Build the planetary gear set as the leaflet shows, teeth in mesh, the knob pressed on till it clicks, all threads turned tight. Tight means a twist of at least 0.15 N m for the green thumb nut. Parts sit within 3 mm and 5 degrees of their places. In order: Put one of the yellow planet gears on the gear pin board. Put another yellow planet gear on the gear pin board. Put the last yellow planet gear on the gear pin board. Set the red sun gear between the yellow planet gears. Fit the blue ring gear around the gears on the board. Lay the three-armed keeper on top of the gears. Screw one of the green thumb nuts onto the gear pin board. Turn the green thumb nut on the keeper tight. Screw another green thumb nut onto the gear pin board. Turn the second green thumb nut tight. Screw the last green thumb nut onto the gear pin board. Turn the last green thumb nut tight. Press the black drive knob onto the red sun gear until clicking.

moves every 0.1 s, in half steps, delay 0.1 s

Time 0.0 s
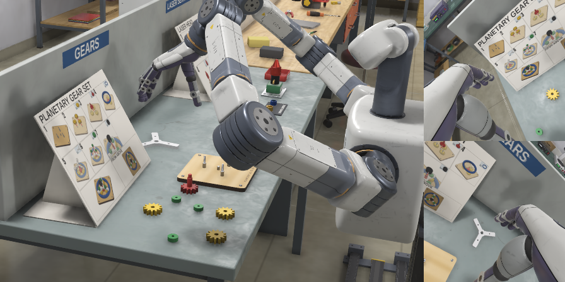C521 R504631734500600500404500528096t515488623i521606624m504606625r487607622l472604602e585629764 L485620622500600500596500472096t515512623i521394624m504394625r487393622l472396602e522610542

hold
Rm500498500
Ri498500500m500481499r500489501l500498501
Ri496500500m500456485r500458494l502476507
Ri495500500m502445462r502437467l506446496
Rm502459456r503449447l507439468
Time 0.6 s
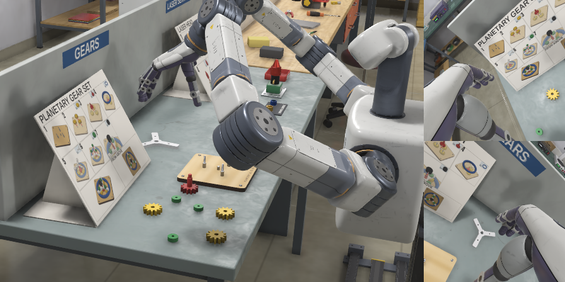C521 R503631734500600500404500528086t515488623i518605624m504573618r487577620l473589608e585629764 L485620622500600500596500472096t515512623i521394624m504394625r487393622l472396602e522610542

Ri498500500m502482469r502476456l505461455
Rl501489465
Rm500499494r500500496l500501484
Rt500501500i500499500m500500495r500501496
